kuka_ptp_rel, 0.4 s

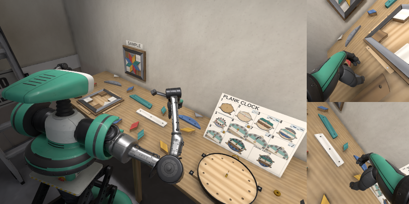R joints 116 108 -73 124 93 -81 16, 399 -426 182, -1 0 -100, 100 2 -1, 65, tips 15 7 125, 24 87 125, 6 87 125, -10 40 66, -22 40 59. L joints 98 61 -75 64 99 -69 -29, 637 418 71, -6 2 -100, -87 49 6, 44, tips 15 -19 124, 23 -77 125, 6 -78 125, -10 -40 66, -21 -39 59. Torso joints 172. Base. Camera -338 -543 764, 79 24 -57, 31 -95 2

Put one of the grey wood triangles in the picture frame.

R: PTP_REL {A1 0.05, A2 0.09, A3 0.04, A4 0.05, A5 0.06, A6 -0.03, A7 -0.03}
L: PTP_REL {A1 -0.87, A2 -7.73, A3 3.28, A4 -19.65, A5 3.88, A6 -0.49, A7 -15.54}
L: GRIP(44.1)
L: SET_thumb({thumb_x 0.1, thumb_y 2.0, thumb_z 0.0})
L: SET_index({index_x 1.0, index_y -0.6, index_z 0.0})
L: SET_ring({ring_x 0.5, ring_y 0.1, ring_z 0.5})
